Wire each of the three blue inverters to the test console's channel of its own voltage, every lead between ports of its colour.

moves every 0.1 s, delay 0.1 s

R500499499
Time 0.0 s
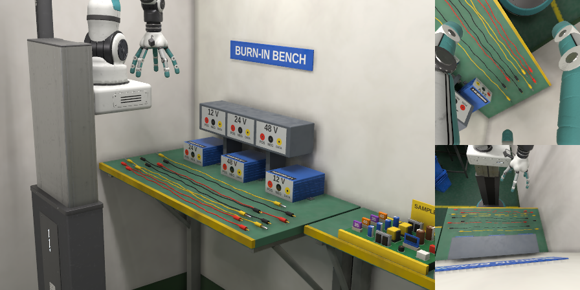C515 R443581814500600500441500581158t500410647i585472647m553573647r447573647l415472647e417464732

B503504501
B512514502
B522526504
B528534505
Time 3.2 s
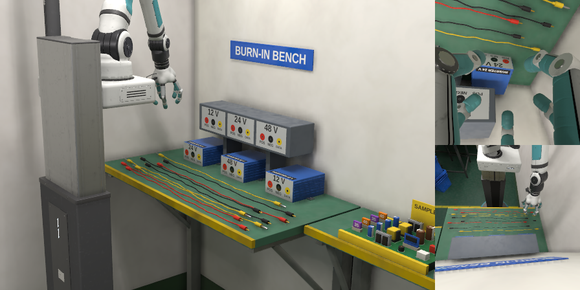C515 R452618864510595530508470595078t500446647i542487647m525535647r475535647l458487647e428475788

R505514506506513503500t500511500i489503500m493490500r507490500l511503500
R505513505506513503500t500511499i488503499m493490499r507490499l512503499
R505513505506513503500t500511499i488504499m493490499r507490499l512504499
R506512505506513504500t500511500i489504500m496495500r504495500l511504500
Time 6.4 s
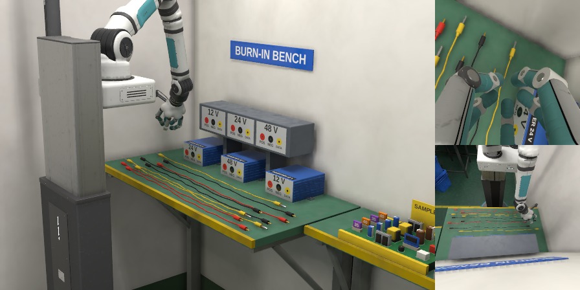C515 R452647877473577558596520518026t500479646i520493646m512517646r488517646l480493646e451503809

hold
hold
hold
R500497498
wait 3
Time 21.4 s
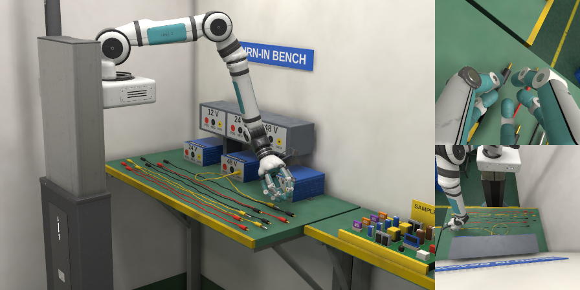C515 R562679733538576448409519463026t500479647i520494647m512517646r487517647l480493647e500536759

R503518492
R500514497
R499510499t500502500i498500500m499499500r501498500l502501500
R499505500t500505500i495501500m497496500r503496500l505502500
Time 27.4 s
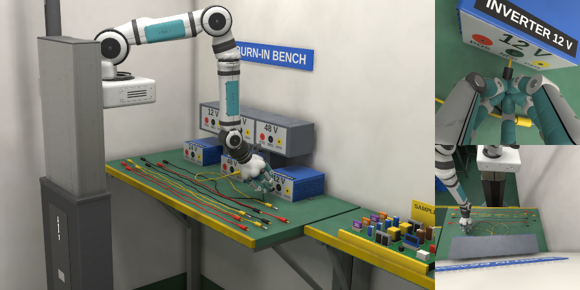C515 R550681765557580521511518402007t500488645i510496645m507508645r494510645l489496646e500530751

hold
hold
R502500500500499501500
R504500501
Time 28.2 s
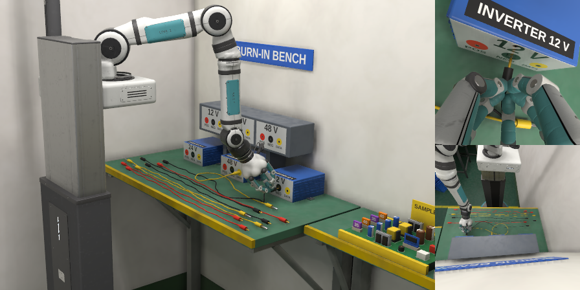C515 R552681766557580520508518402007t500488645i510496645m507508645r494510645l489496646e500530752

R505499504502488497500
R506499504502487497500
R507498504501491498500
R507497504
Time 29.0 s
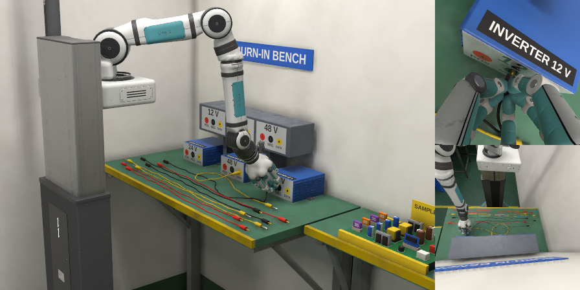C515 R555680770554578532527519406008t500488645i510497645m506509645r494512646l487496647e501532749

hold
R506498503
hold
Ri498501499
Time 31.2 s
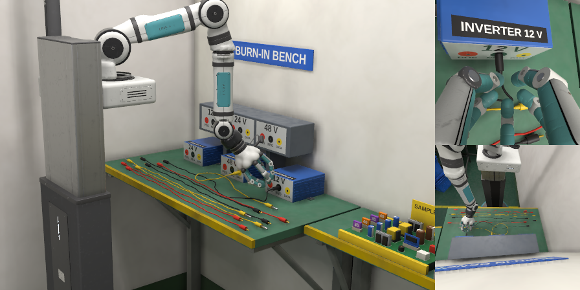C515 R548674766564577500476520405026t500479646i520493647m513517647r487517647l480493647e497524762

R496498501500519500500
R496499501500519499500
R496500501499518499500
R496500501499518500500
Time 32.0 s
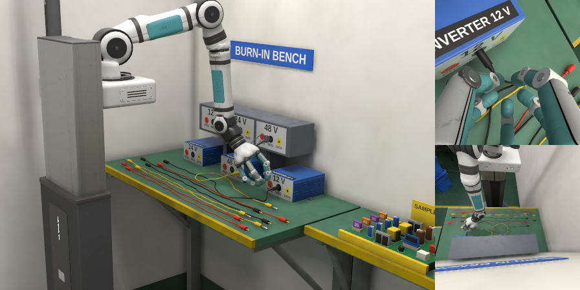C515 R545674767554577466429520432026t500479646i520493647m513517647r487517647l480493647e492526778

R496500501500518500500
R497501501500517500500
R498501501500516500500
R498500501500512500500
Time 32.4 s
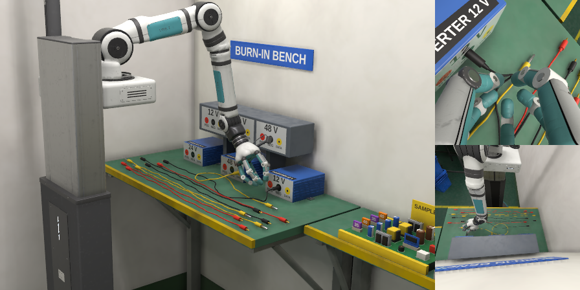C515 R544674767543577453414520453026t500479646i520493647m513517647r487517647l480493647e491528783

R498499500500508500500
R498499499500505500500
hold
hold
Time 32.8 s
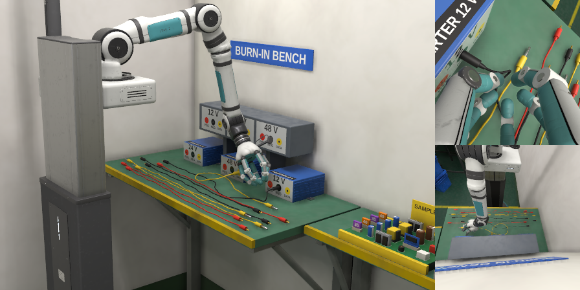C515 R543674767538577448409520463026t500479646i520493647m513517647r487517647l480493647e490529785

hold
hold
hold
R500500498
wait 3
R499499492
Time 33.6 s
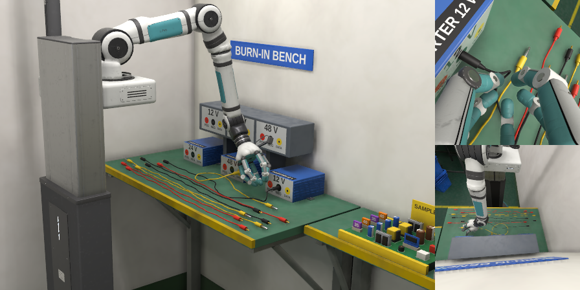C515 R543675767538577448409520463026t500479646i520493647m513517647r487517647l480493647e491530784

R499500484500501500500
R502503476
R505506472500501500500
R508512471500502500500
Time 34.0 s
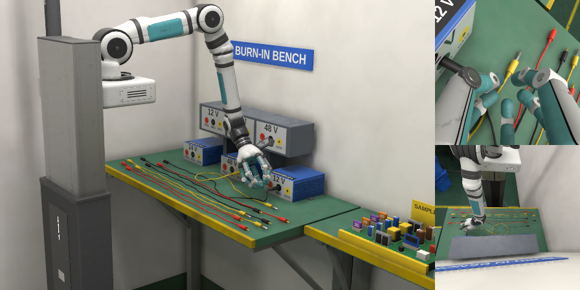C515 R544676759537577448409520464026t500479646i520493647m513517647r487517647l480493647e492530781

R511518474500502500500
R510521482
R507521490500501499500
R503516495
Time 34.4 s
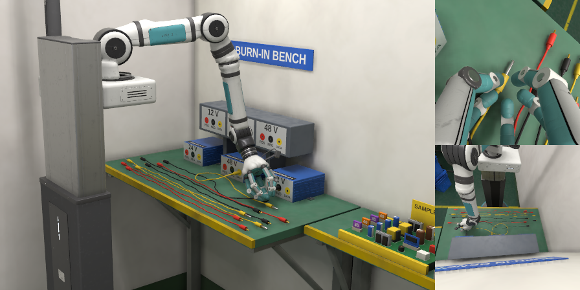C515 R548684750536577447408519466026t500479646i520493647m513517647r487517647l480493647e497537774

R500511498t500501500i498501500m499499500r501499500l502501500
R499506500t500505500i495502500m497496500r503496500l505502500
R499503501r503496500l508503500
R498503500t500505500i495502500m497496500r502496500l504503500
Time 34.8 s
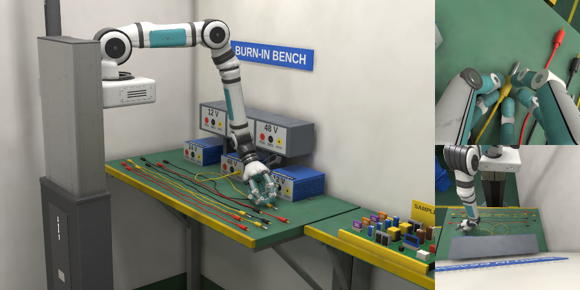C515 R549688750536577447408520467021t500482647i518494647m511515647r490515647l483493647e498543773

Rt500505500i495502500m497495500r499500500l500502500
R498502499t500505500i495502500m497496500
Rt500503498i495501497m497496497r502495498l506504497
R498499499t500505497i492502495m495493495r504491497l510506496
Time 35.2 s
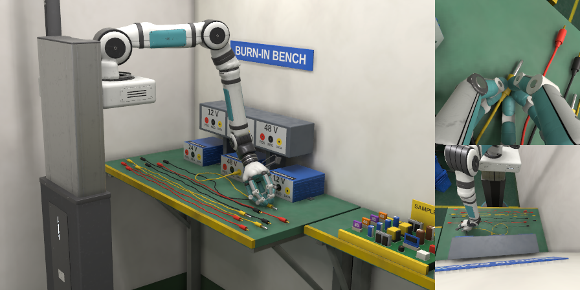C515 R548689750536577447408520467012t500488647i513496647m508510647r492514646l486493646e498543773

R498494499
R499489499i494502497r504492497
R500485500r503492496
R500483500
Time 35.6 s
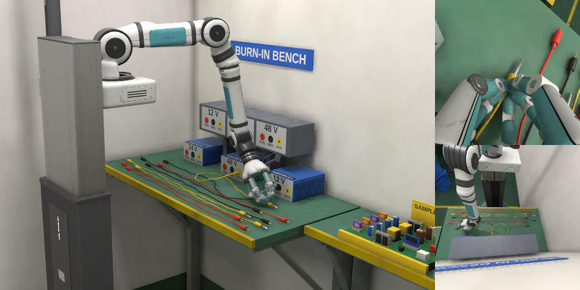C515 R548686750536577447408520467007t500489645i510496645m506508645r494512646l489494647e498541773

R499484500
R499490499
hold
R500499500
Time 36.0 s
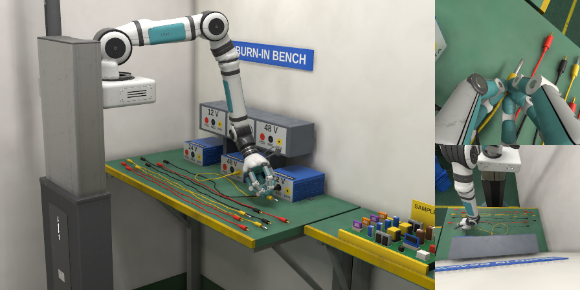C515 R548681750536577447408520467007t500489645i510496645m506508645r494512646l489494647e497536773

hold
R499498500
R497493502500496500500
R496487505500492500500
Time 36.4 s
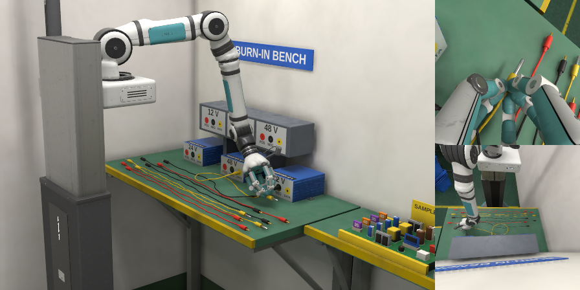C515 R548680750536577447408520466007t500489645i510496645m506508645r494512646l489494647e497535773

R494481507500488500500
R493476508500485500500
R492475508500483500500
R493476508500482500500
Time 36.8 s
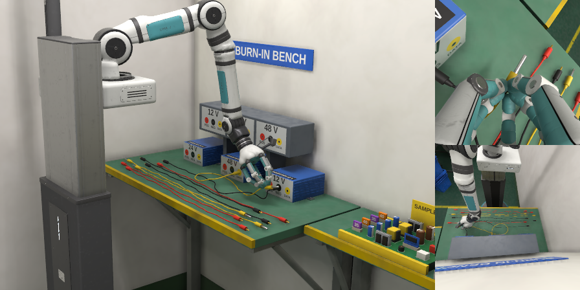C515 R546672754546577455417520448006t500489645i510496645m506508645r494511646l489495646e494526774

R494478508500482500500
R495479507500482500500t500501499i497501498m499499499r501496498l505503497
R495480506500481500500i498501498
R495481506500481500500i498501498
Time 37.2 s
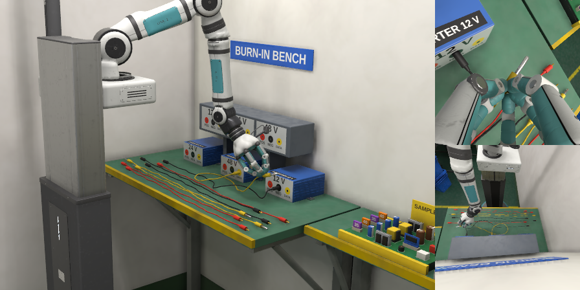C515 R544662758557576470435520427007t500489645i510496645m506508645r494511646l489495647e491515771

R495483506500481500500i497501499
R496484506500481500500
R497484506501482500500
R497484506501482500500
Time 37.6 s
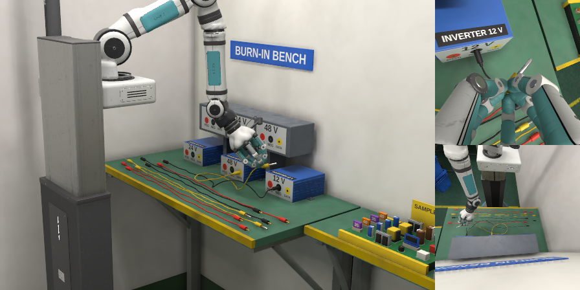C515 R542655762563576487458519411008t500489645i511496646m506508645r493511646l489495646e488507766

R496485507500481500500
R497486507500481500500l504503498
R498487507500481500500
R498488507500481500500
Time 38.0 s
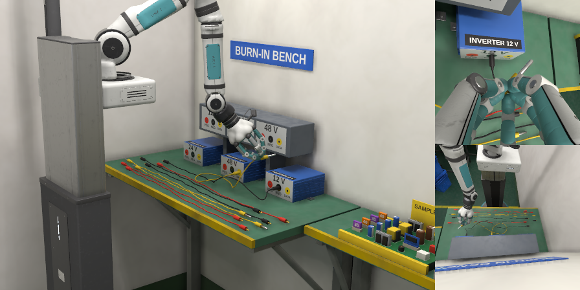C515 R541648766564577505485519403008t500489645i511496646m506508645r493511646l489495647e485501760

R498489507501481500500
R500490508501481500500
R501490509500481500500
R503491511500482500500
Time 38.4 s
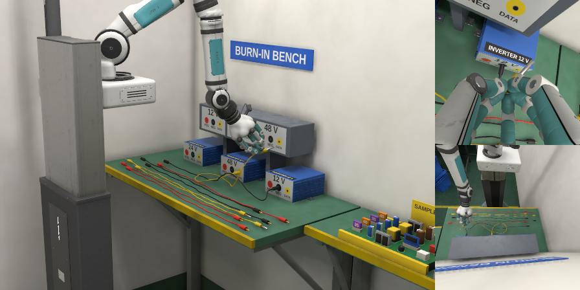C515 R541644770560577524513519403008t500489645i511496646m506508645r493511646l489495647e483497753

R507492514501483500500
R511493515501484500500
R513495515500488500500
R513497513500493500500
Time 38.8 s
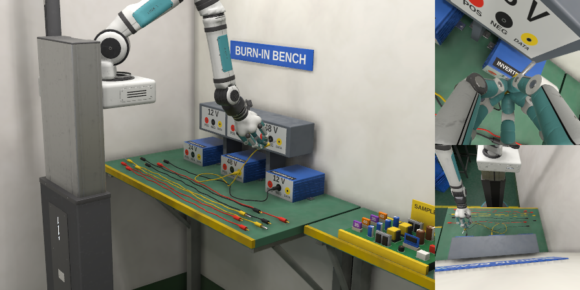C515 R545641776552576538537520409008t500489645i511496646m506508645r493511646l489495647e483495750

R508498508
hold
hold
hold
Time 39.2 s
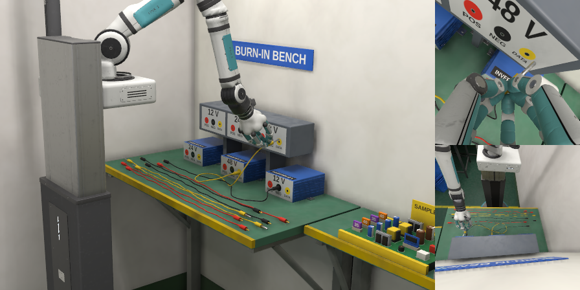C515 R548641780551577540540520411008t500489645i511496646m506508645r493511646l489495647e483496751

R500499500
hold
hold
hold
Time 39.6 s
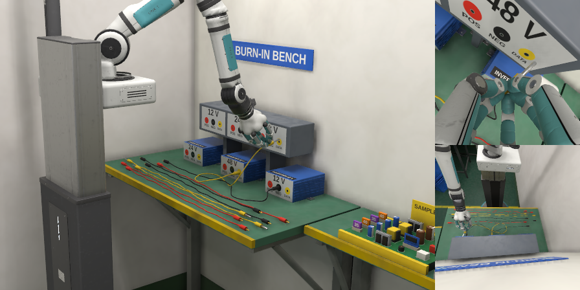C515 R548641780551577540540520411008t500489645i511496646m506508645r493511646l489495647e483496751

hold
hold
hold
hold
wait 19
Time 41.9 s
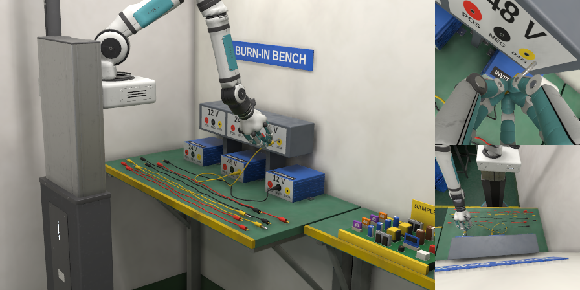C515 R548641780551576540540520411008t500489645i511496646m506509645r493511646l489495647e483496751

hold
hold
hold
hold
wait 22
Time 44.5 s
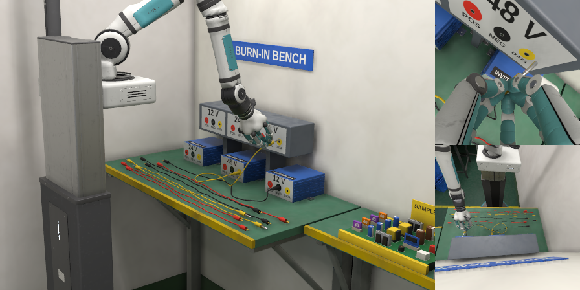C515 R548641780551576540540520411008t500489645i511496646m506509645r493511646l489496647e483496751

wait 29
R499499500499497502500
R500499499497494504500
R500499499495492506500
R500499499494490507500
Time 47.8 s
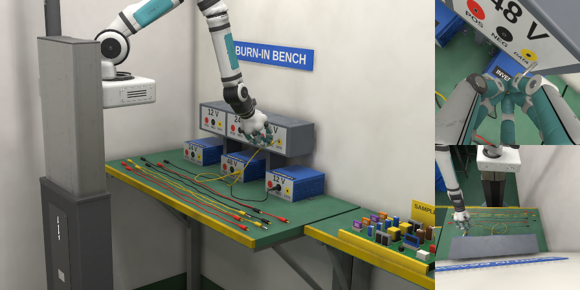C515 R548641780547579540544519412008t500489645i511496646m506509645r493511646l489496647e483496751

R500499499493490507500
R501499498493490506500m499498499
R500499499494492504500
R499500499496494503500t500499501i501500501m501502502r499500500l500501500
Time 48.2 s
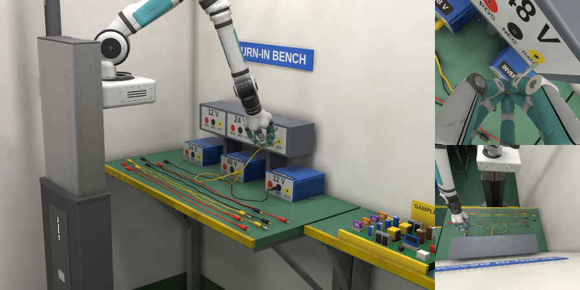C515 R548641779532587538555516418008t500489645i511496646m506509645r493511646l489496647e483495751

R499500499498497502500i500501500m501501501r500499500l502501499
Rt500501499i496502498m499498499r502496498l505502497
Rt500502499m498497498r503496498l506502497
Rt500501501i499500500m500499501r501499500l501500500
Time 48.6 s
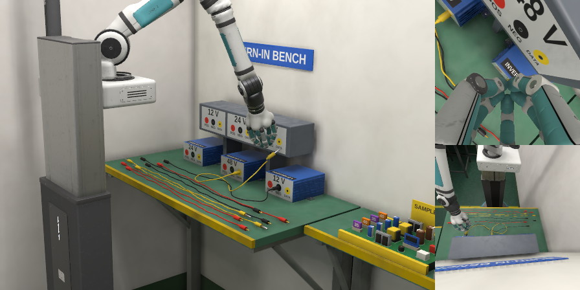C515 R548641779528589536558514420009t500488646i511496646m507510646r492510646l489496647e483496752

R499499500t500502499i496501498m498497498r502497498l504502498
Rl505502497
R499499500t500501500i499500500m500499500r501500500l501501500
R499499501t500503499i496502498m498497498r503497498l505502497
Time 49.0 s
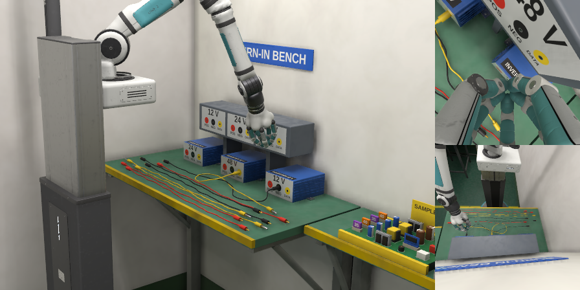C515 R548641779528589536558514420007t500489646i511496646m506509646r493509646l490497646e483496752

hold
Rt500501500i499500500m500499500r501499500l501500500
hold
hold
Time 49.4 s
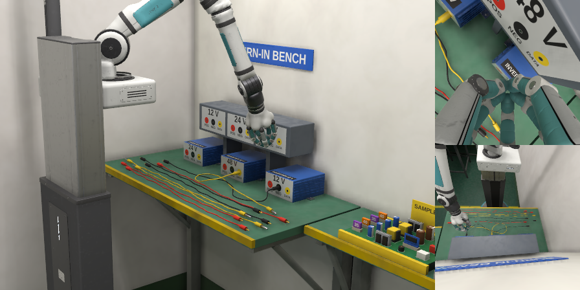C515 R548641780528589536559514420007t500489646i511497647m507509646r493510646l490497647e483496752

R491504496501502499500t500497500i502499500m501502500r499501500l497499500
R484510493503504498500t500494500i505498499m503505500r497504500l494498499
R479514490504505497500t500491499i508497499m505507499r495507499l492497499
R478516489504506497500t500493500i507498500m504506500r496506500
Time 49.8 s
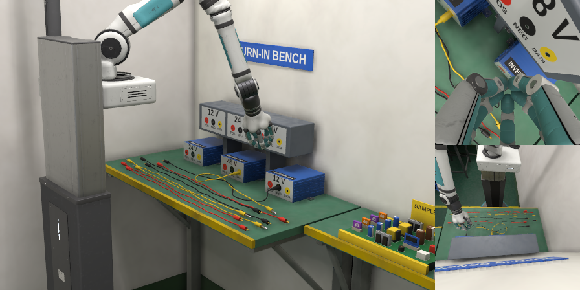C515 R545643778530588537556515419012t500486647i513496647m508511647r492511647l487496647e483496751

R476517488504506496500
R471521486504508495500
R468523485505509495500
R468523485505509495500
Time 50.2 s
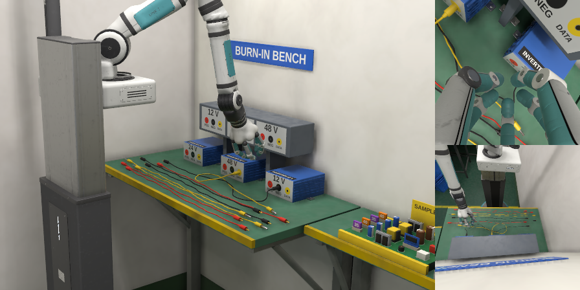C515 R535652773539583539549517414026t500479647i520494647m512517646r488517647l481493646e487500748

R471521486504508494500
R477517489503506495500
R484511493502504497500
R491505496
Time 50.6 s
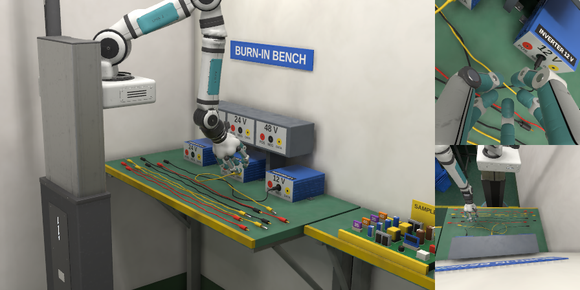C515 R523661767550578539540520410026t500479647i520494647m512517647r488517647l480493647e493511743

R497501498500501500500
hold
hold
R494490500
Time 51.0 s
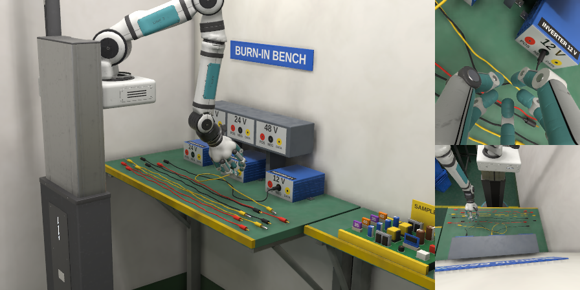C515 R521662766551577538538520410026t500479647i520494647m512517647r488517647l480493647e494513742

R489481500
R484474499
R482471498
R484475498
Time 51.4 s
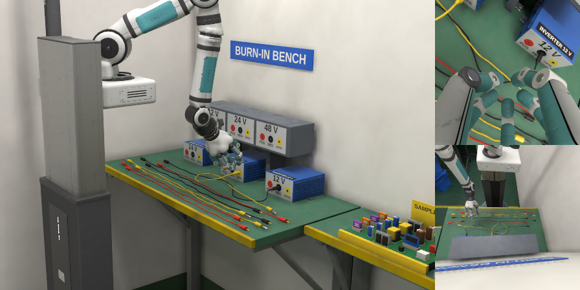C515 R517655766551577538538520410026t500479647i520494647m512517647r488517647l480493647e490506742

R489482499
R495491500
R498497500
hold
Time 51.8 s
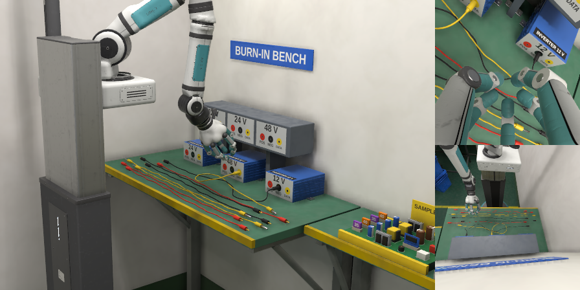C515 R512647766551577538538520410026t500479647i520494647m512517647r488517647l480493647e485498741

hold
R502501499500504499500
R505503498500508499500
R507505498500511500500
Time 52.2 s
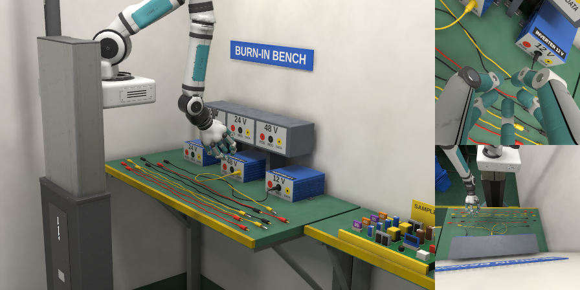C515 R513648765553577537536520409026t500479647i520494647m512517647r488517647l480493647e485498742

R509507498500515500500
R510508498500517500500
R510508498500518500500
R510508498500518500500
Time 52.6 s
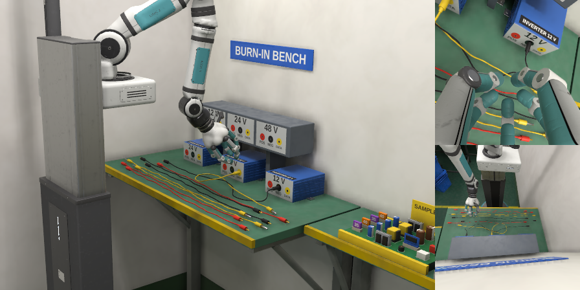C515 R517651764559577525516520403026t500479647i520494647m512517647r488517647l480493647e487501749

R511508497500518500500
R511508497500518499500
R510508497500518500500
R511508498499518500500
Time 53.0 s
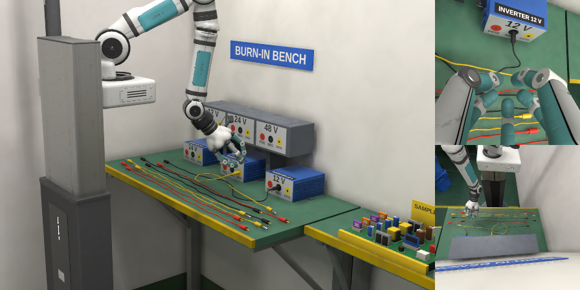C515 R522655763564577509489520403026t500479647i520494647m512517647r488517647l480493647e489505759

R511508498499518500500
R510508497500518500500
R510507497500518500500
R511508497500518500500
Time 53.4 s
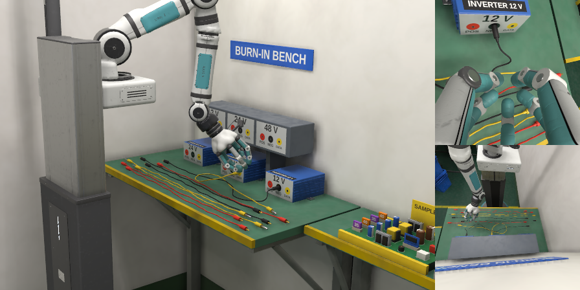C515 R527659762563577491462520410026t500479647i520494647m512517647r488517647l480493647e489509767

R511508497500518500500
R511508497499519500500
R510508497499519500500
R510508498500518499500
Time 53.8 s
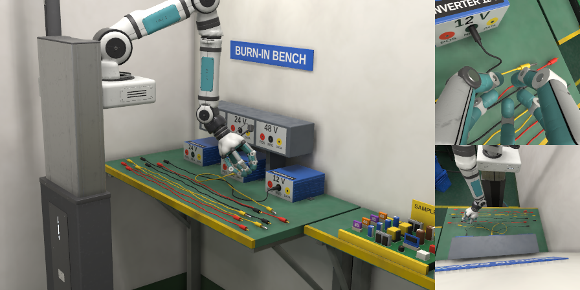C515 R532663760558577473439520424026t500479647i520494647m512517647r488517647l480493647e489513774

R511508497500518500500
R511507497500518500500
R511508497500518500500
R511508497500518500500
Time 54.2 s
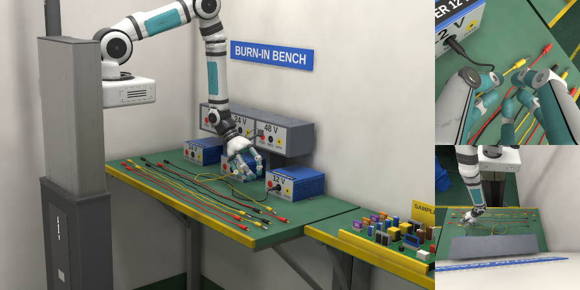C515 R537667759549577458420520443026t500479647i520494647m512517647r488517647l480493647e490518777

R510508497500518500500
R510508497500518500500
R510508497500518500500
R510507497500517500500
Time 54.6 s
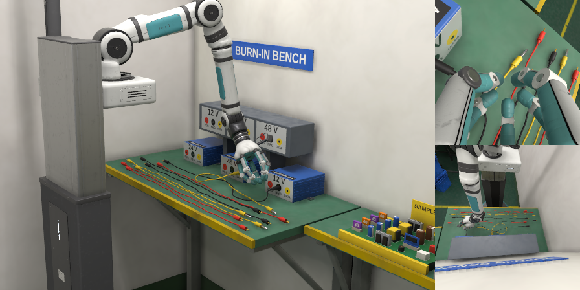C515 R542671758535577446408520467026t500479647i520494647m512517647r488517647l480493647e492525779

R509506497500515500500
R507505498500512500500
R504503499500508500500
R501501499500504499500
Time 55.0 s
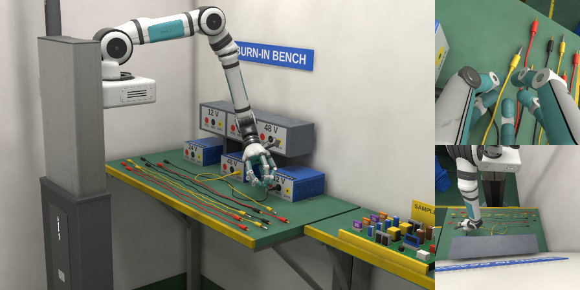C515 R546674756522577440403520489026t500479647i520494647m512517647r488517647l480493647e494532778

hold
R500499499500500500500
R500499500
hold
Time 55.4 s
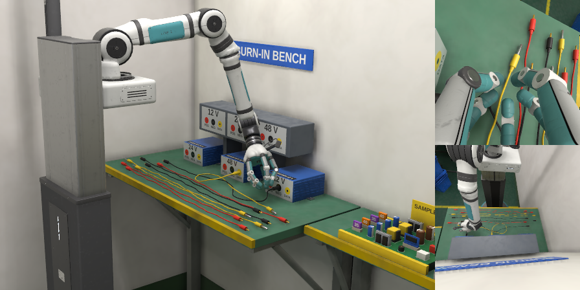C515 R546674756520576439402520493026t500479647i520494647m512517647r488517647l480493647e494534778

R499499499
R500500493500499500500
R501502486500498500500
R502505479501497500500
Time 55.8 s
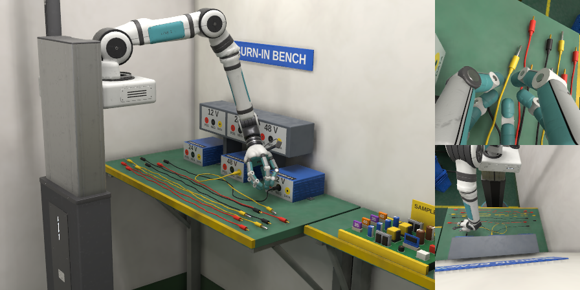C515 R546675755521576439402520492026t500479647i520494647m512517647r488517647l480493647e495533778

R503508475501496500500
R503513474500496500500
R502518475500496500500
R501520482500497499500
